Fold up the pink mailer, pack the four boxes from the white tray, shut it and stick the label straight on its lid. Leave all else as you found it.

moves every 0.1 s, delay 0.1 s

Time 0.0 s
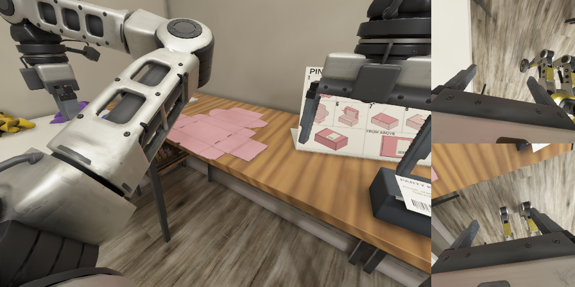C530 R547536304500600500573500432110e578493240 L419541342500600500573500432110e488505328 E543530

hold
R500498500 L500498500
R500492500e500492500 L500492500e500492500
R500484500e500484500 L500485500e500484500
R500478500e500479500 L500478500e500479500
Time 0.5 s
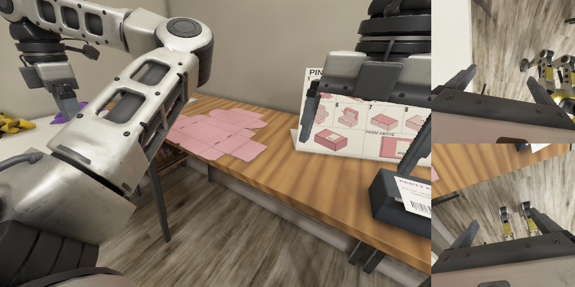C530 R547535304500600500573500432110e578493239 L419541342500600500573500432110e488504327 E543530

R500474500e498478500 L500474500e499477499
R500476500e498479500 L500476500e499478499
R500481500e500481500 L500481500e500481500
R500481500e500481500 L500481500e500481500
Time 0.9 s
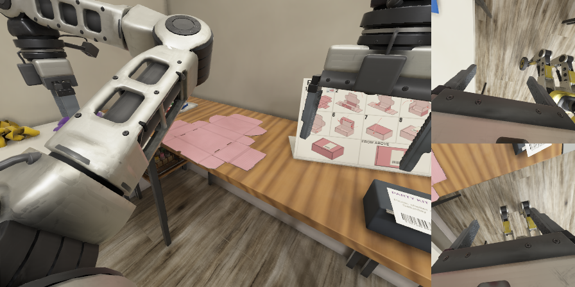C530 R547534304500600500573500432110e577494239 L419539342500600500573500432110e487505327 E543530

R500482500e501481500 L500481500e500481500
R500481500e501480500 L500481500e500481500
R500480500e500479500 L500480500e500480500
R500480500e500480500 L500480500e500480500
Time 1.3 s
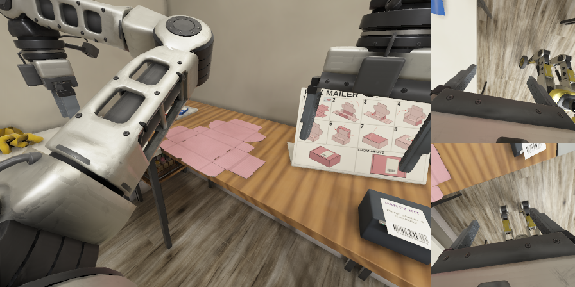C530 R547534304500600500573500432110e577494239 L419540342500600500573500432110e487505327 E543530

R500482500e501481500 L500481500e500481500
R500486500e502482500 L500486500e501483501
R500493500e502488500 Le501489501
L500499500
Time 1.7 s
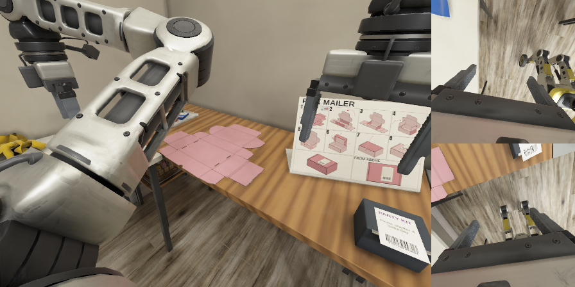C530 R547535304500600500573500432110e577493240 L419541342500600500573500432110e488504328 E543530

hold
hold
hold
hold
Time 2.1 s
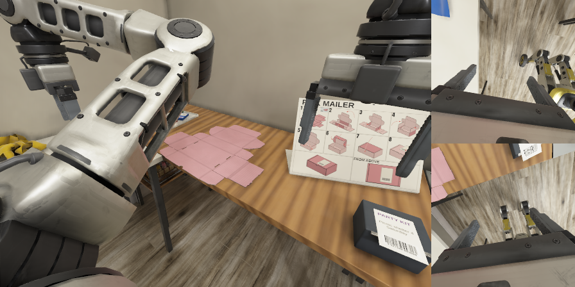C530 R547536304500600500573500432110e578493239 L419542342500600500573500432110e488505328 E543530

hold
L499499500500501501500
L497498499499502502500
L494497498499503503500e499507504
L492496497499504505500e499510505
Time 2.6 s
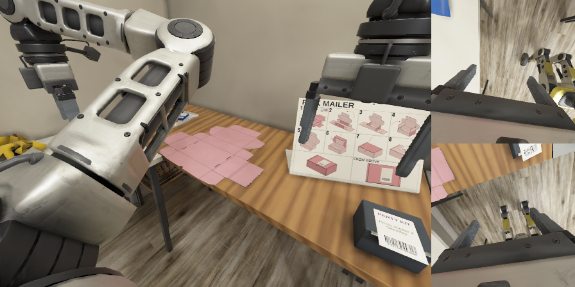C530 R547536304500600500573500432110e578493240 L419541342498600499572501430110e488505328 E543530

L491495496498505506500e499510505
L490493495498506507500e499511505
L488492495497507508500e498514507
L488490494496508510500e498516507
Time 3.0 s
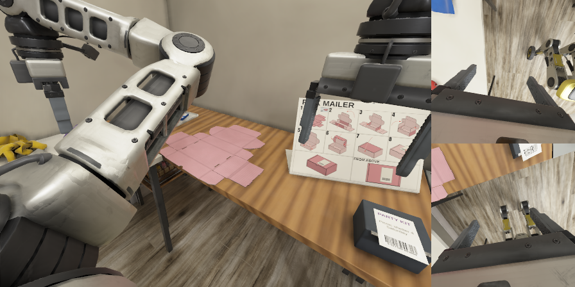C530 R547536304500600500573500432110e578493240 L414538340488599497565506425110e487509330 E543530

L487488494495509511500e498517507
L487485493494511512500e498519507
L487482493492512513500e496521508
L489480493490513514500e495524508
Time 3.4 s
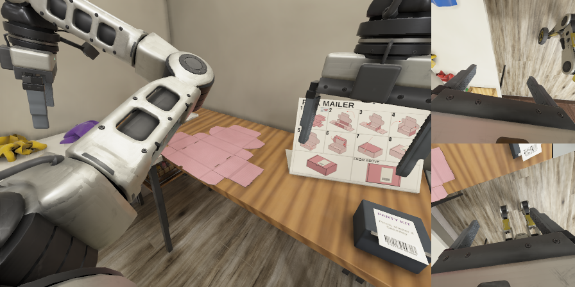C530 R547536304500600500573500432110e578493239 L409533337471595492552509415110e486516333 E543530

L490478494488514515500e495525507
L493475494486515516500e493528507
L495472495484515517500e493529506
L499470496482515517500e492530505
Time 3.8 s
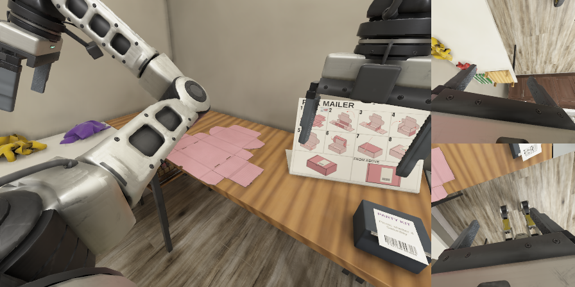C530 R547536304500600500573500432110e578493239 L405523335448584484531501405110e484527336 E543530

L503469498479515517500e490530504
L508468500475516518500e488532503
L514467503472515519500e485533502
L520468506470514519500e484534500
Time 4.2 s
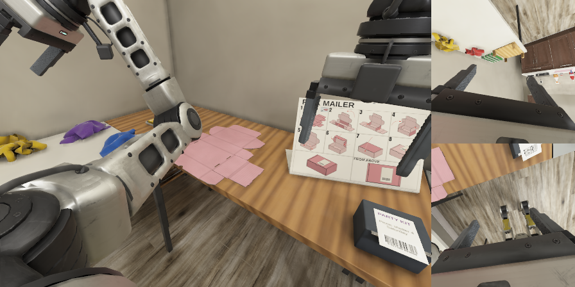C530 R547536304500600500573500432110e578493239 L408509334424559475512474404110e480540338 E543530

L526470509467512519500e482532499
L533473512463510519500e480532497
L539478516461508519500e478532495
L544484518459506520500e476532493
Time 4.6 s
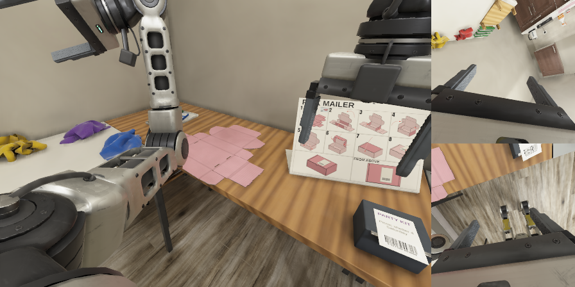C530 R547536304500600500573500432110e578493240 L418497338408525469509437423110e472554337 E543530

L549491521457502521500e475530492
L554500523455498522500e473528490
L558509524454494523500e471526488
L562518522455489527500e469524486
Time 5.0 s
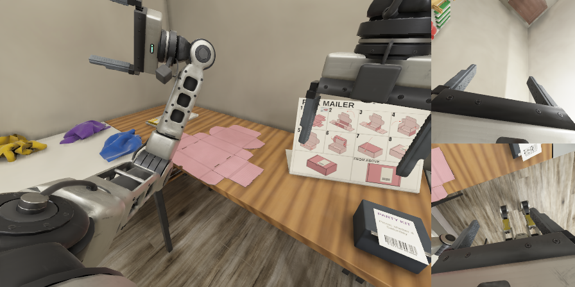C530 R547536304500600500573500432110e578493239 L442494348408469474536408482110e461567334 E543530

L571527517458482534500e466522484
L585529504470477545500e465517484
L589522486491480550500e472509488
L582513473510488547500e482502494
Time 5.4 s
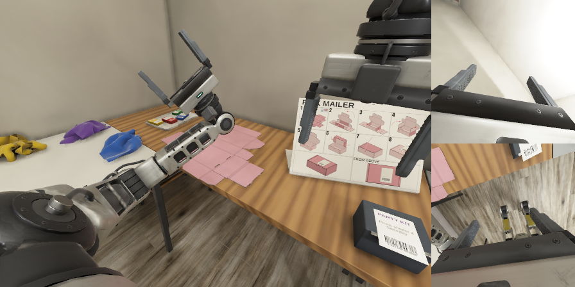C530 R547536304500600500573500432110e578493239 L475505353449415483575447540110e447576327 E543530

L573507468519495542500e491498499
L567508470520497540500e495496502
L564512475519497538500e497495502
L562518481517495537500e499494503
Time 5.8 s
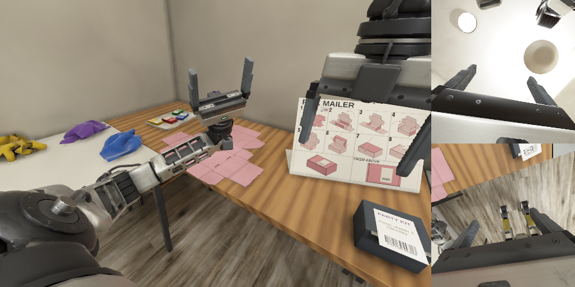C530 R547536304500600500573500432110e578493240 L506510340508409459591491540110e442576326 E543530

L559523489514492536500e499494503
L555528496513489534500e499494504
L551532502513487531500e501493505
L548534506515485527500e503492506
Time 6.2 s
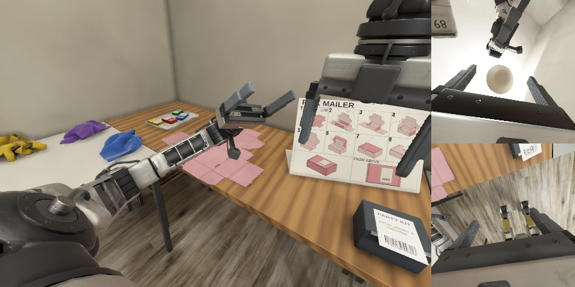C530 R547536304500600500573500432110e578493240 L531522337555436447581527552110e442574327 E543530

L544534507519484523500e506491507
L540534502526486518500e510489509
L537535493535490512500e514485511
L533536482544497506500e518481513
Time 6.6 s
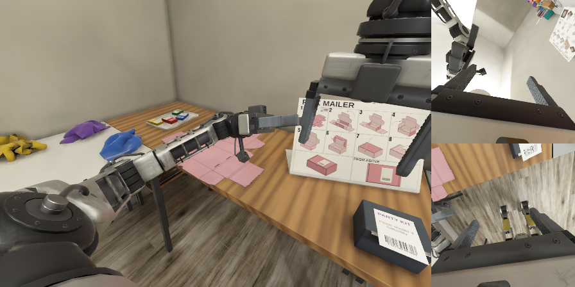C530 R547536304500600500573500432110e578493239 L549538338581474447558527576110e444571330 E543530

L526536475548506502500e520478514
L517535474548512500500e520476513
L509534479546516499500e518475511
L503532484543519499500e518474510
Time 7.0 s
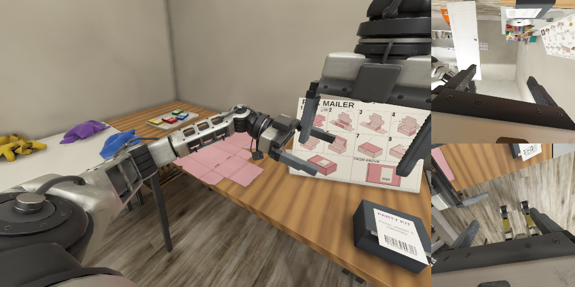C530 R547536304500600500573500432110e578493239 L559554328575518436566474571110e452563335 E543530

L499532491541520499500e515476508
L495530498538521500500e514474507
L491527505536521501500e513473506
L489523510533521502500e510476504
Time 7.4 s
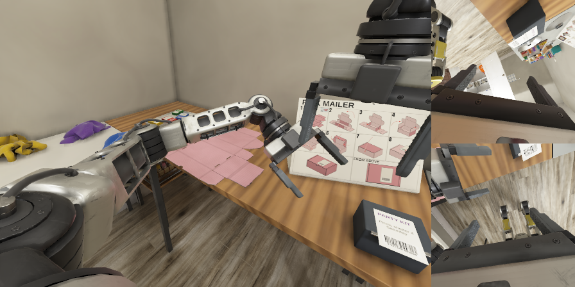C530 R547536304500600500573500432110e578493239 L558568325555556438581445522110e459552339 E543530

L487520515531520503500e509478503
L485517519528519505500e507478502
L484513522526519506500e506478501
L484509523524518506500e506478501
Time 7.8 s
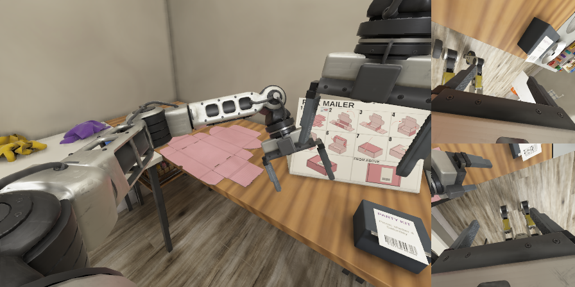C530 R547536304500600500573500432110e578493240 L552576332535583456583451473110e463542340 E543530

Re500499500 L484505523521516507500e505479500
L484503524518514507500e503480499
L484500523516513507500e502483499
L485498522515512507500e503486499
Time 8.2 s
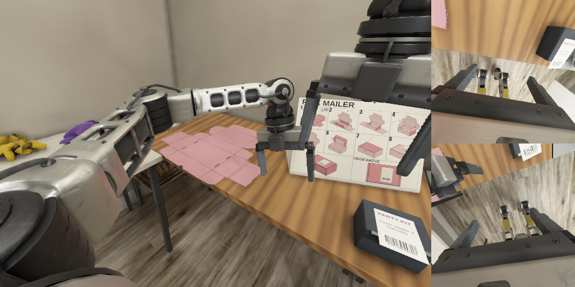C530 R547535304500600500573500432110e578492239 L545577342518596477576472442110e465532340 E543530

L487496520513510507500e504487499
L487497517511508507500e503489499
L489496515509507506500e502490499
L491496512507506505500e502492499
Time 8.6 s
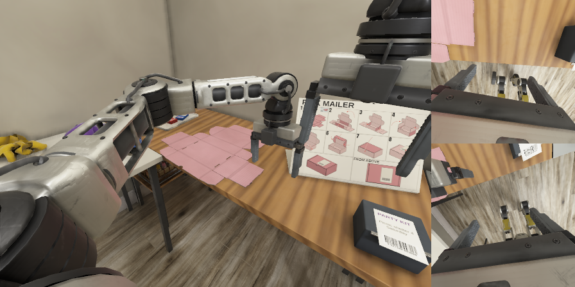C530 R547536304500600500573500432110e578493239 L539577350506600493569491428110e466527339 E543530

L493497510505504504500e502493499
L495498507503503503500
L497498504502502501500
hold
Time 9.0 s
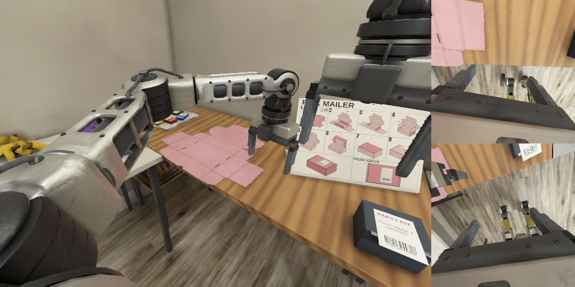C530 R547536304500600500573500432110e578493239 L537575354500600499564499423110e466525339 E543530

hold
hold
B500500501
B500500507
B500500515
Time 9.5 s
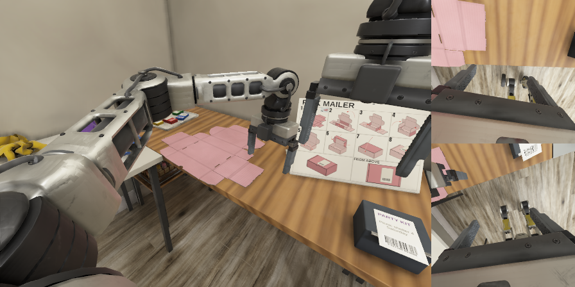C530 R547536304500600500573500432110e578493239 L536575354500600500564500423110e466524339 E543530

B500500523
L499500500 B500500531
B500500539
B500500547
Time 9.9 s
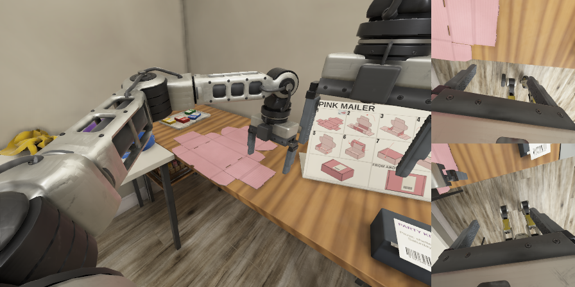C530 R547536304500600500573500432110e578493238 L536575354500600500564500423110e467524339 E543530

R499500501 L499500501 B500500553
B500500559
B500500565
B500500570
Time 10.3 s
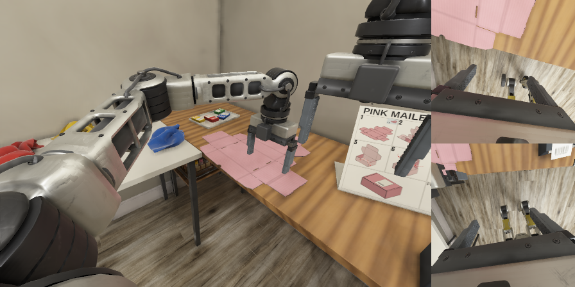C530 R547536304500600500573500432110e577493240 L536575354500600500564500423110e465524339 E543530

B500500574
B500500578
B500500581
R499500500 L499500500 B500500582
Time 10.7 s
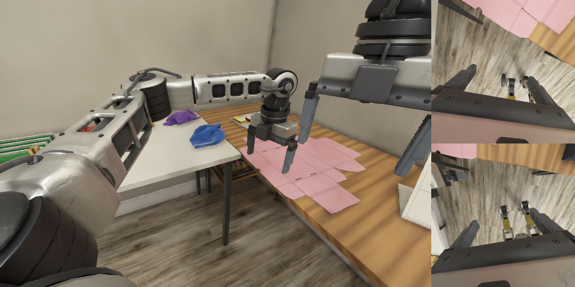C530 R547536304500600500573500432110e578493237 L536575354500600500564500423110e469524340 E543530

B500500583
B500500584
B500500583
B500500581
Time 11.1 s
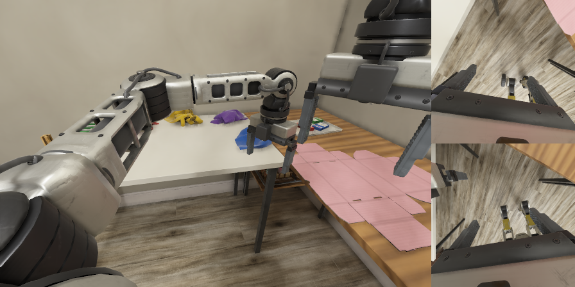C530 R547536304500600500573500432110e578493237 L536575354500600500564500423110e469525340 E543530

B500500579
B500500576
B500500572
B500500568
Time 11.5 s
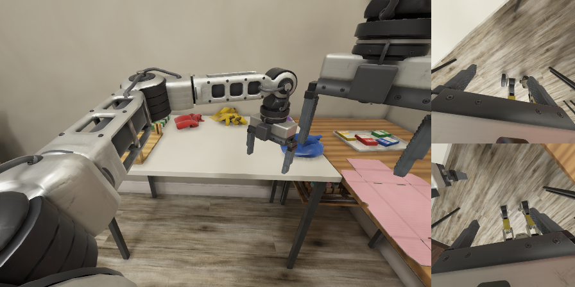C530 R547536304500600500573500432110e578493237 L536575354500600500564500423110e469525340 E543530

B500500563
L501500500 B500500556
R501500500 B500500549
L501500499 B500500543
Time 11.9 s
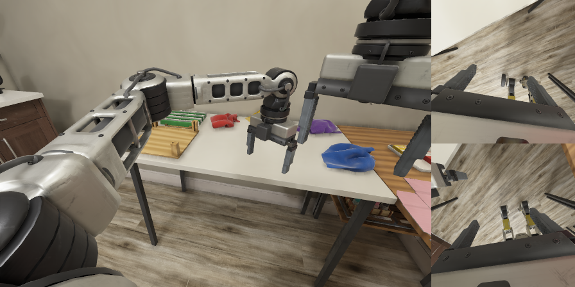C530 R547536304500600500573500432110e578493238 L536575354500600500564500423110e468524340 E543530

R501500499 B500500536
B500500527
L501500500 B500500519
B500500511
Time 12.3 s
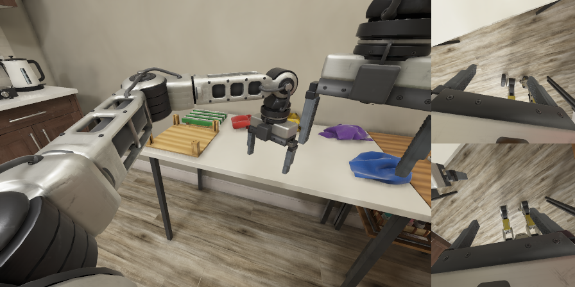C530 R547536304500600500573500432110e578493239 L536575354500600500564500423110e466524339 E543530

R501500500 L501500500 B501500504
B506500500
B515500499
B524500500
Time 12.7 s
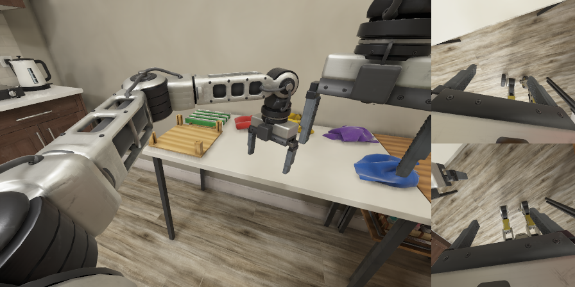C530 R547536304500600501573500432110e577493239 L537575354500600500564500423110e466525339 E543529

B533500501
B540500501
B547500500
B554500500
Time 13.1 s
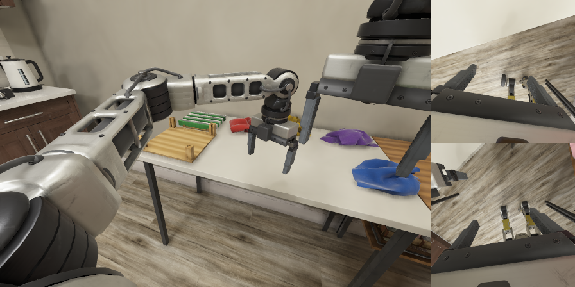C530 R547536304500600500573500432110e576493238 L537575354500600500564500423110e464524337 E543529

B559500501
B563500501
B567500500
B570500500
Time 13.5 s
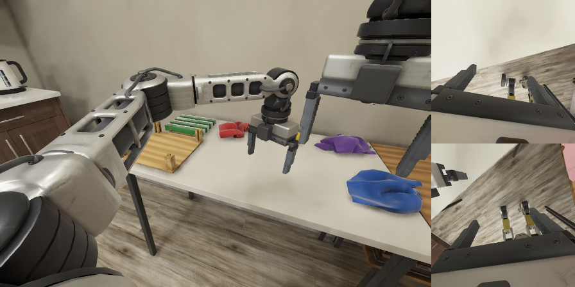C530 R547536304500600500573500432110e575493237 L536575354500600500564500423110e463524337 E543530

B571500501
B570500501
B569500501
B567500500
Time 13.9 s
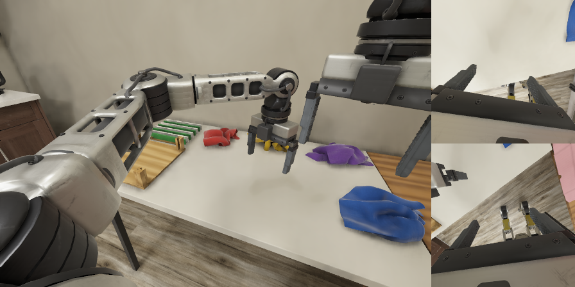C530 R547536304500600500573500432110e575493237 L536575354500600500564500423110e463524336 E543530

B564500500
B560500500
B554500501
B548500501
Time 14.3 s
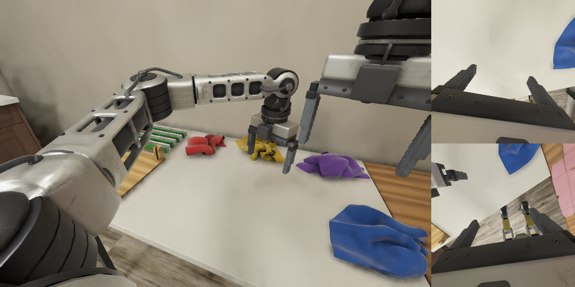C530 R547536304500600500573500432110e576493237 L536575354500600500564500423110e464524337 E543530

B541500500
B534500500
B526500500
B517500500
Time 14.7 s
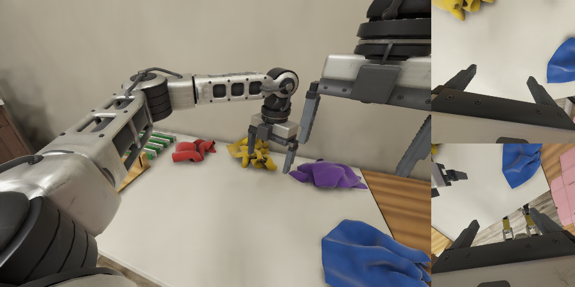C530 R547536304500600500573500432110e577493238 L536575354500600500564500423110e465524338 E543530

B508500500
B501500498
B499500491
B500500482
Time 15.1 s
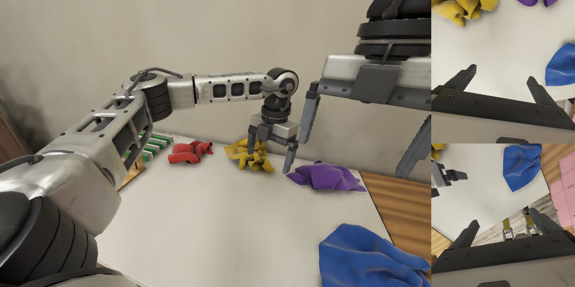C530 R547536304500600500573500432110e578493239 L536575354500600500564500423110e466524339 E543530

B501500473
R501500500 L501500500 B500500464
L501500499 B500500456
B500500449
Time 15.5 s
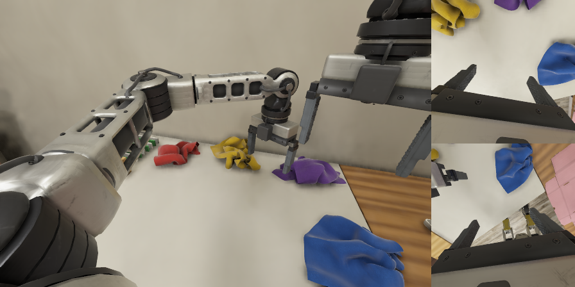C530 R547536304500600500573500432110e578493239 L536575354500600500564500423110e466524339 E543530

B501500443
R501500499 L501500500 B500500437
B500500432
B500500427
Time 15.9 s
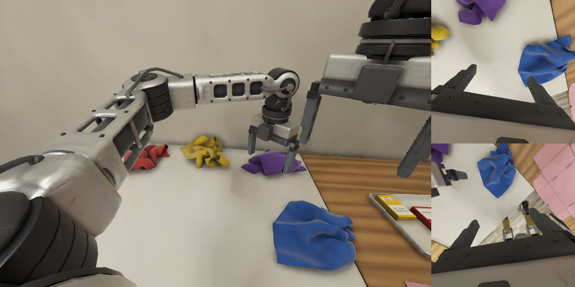C530 R548536304500600500573500432110e578493239 L537575354500600500564500423110e466524339 E543530

B500500423
B500500420
B500500418
B500500417
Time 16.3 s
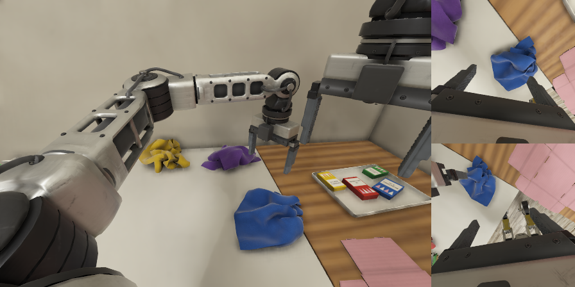C530 R548536304500600500573500432110e577493242 L537575354500600500564500423110e463524338 E543530

B500500417
B500500418
B500500420
B500500423
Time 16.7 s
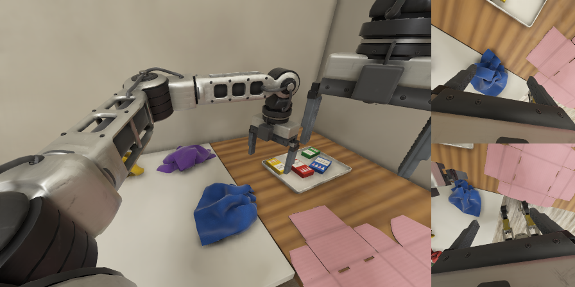C530 R548536304500600500573500432110e577493242 L537575354500600500564500423110e463524338 E543530

B500500427
B500500432
B500500437
B500500443
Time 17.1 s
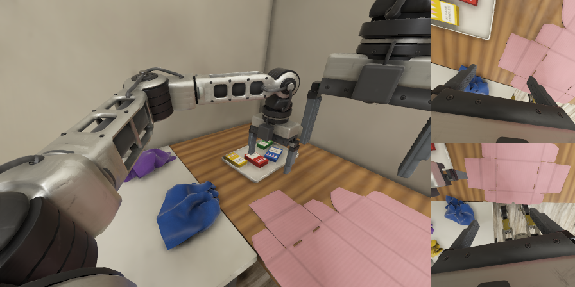C530 R548536304500600500573500432110e578493241 L537575354500600500564500423110e464524338 E543530

B500500449
B500500457
R499500501 L499500500 B500500465
B500500473
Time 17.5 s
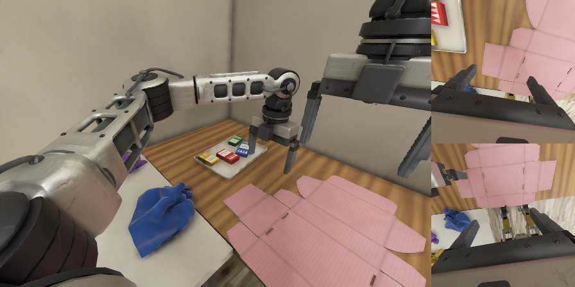C530 R548536304500600500573500432110e578493240 L537575354500600500564500423110e465524339 E543530

B500500481
B500500490
L499500501
hold
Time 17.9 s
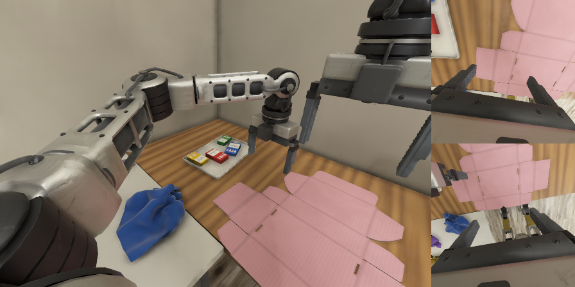C530 R547536304500600500573500432110e578493239 L537575354500600500564500423110e466524339 E543530

hold
hold
E498501
E481510
E452525
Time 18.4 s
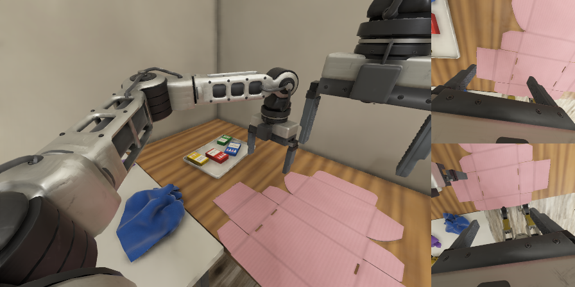C530 R547536304500600500574500432110e578493240 L536575354500600500565500424110e465524339 E543530

E421542
E403551
E406550
E431537
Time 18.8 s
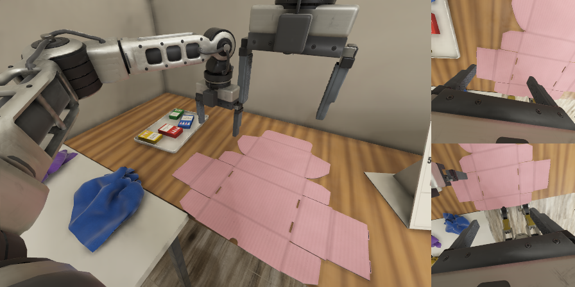C540 R520532316500600500591500459110e569489265 L494571360500600500585500448110e432520323 E525539

hold
hold
hold
hold
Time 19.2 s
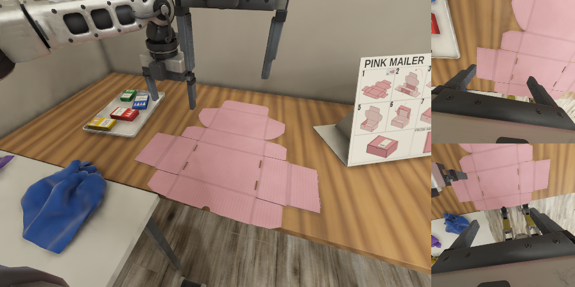C545 R504530319500600500597500476110e561487278 L469569358500600500593500464110e415518310 E514545

hold
hold
R501501500500500500493 L500500500500500500494
R507508502 L503503500
R515517506500501500479 L507507501500500500483
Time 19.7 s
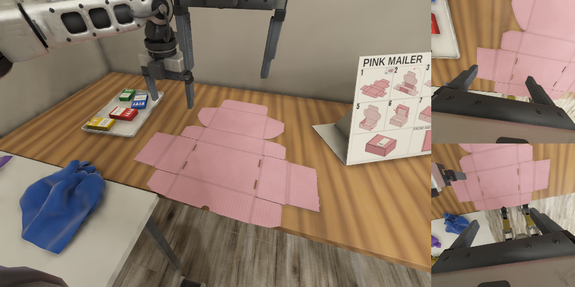C545 R504530320500600500597500477103e562487278 L469569358500600500593500464104e415518310 E514545

R525528510 L512512502500499500500
R531536512500501500485 L516516502500499500480
R534540512500501500500 L520520502500499500500
R535541512500501500485 L522522503500498500480
